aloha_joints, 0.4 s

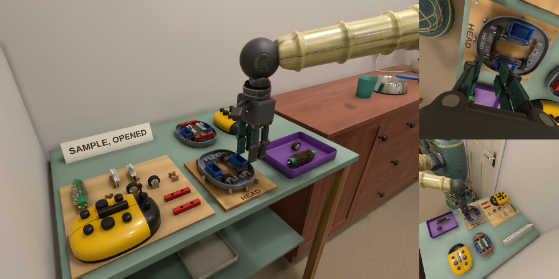R joints 139 52 47 112 -65 -79 -31, 667 -293 895, 1 0 -100, 98 -22 1, 35. Torso joints 411. Camera 336 172 1244, 63 -60 -49, -69 -72 -1
[2.425, 0.902, 0.819, 1.951, -1.127, -1.377, -0.535, 0.31, 0.411]

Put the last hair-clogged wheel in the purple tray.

[2.392, 0.904, 0.812, 1.968, -1.158, -1.342, -0.518, 0.16, 0.410]
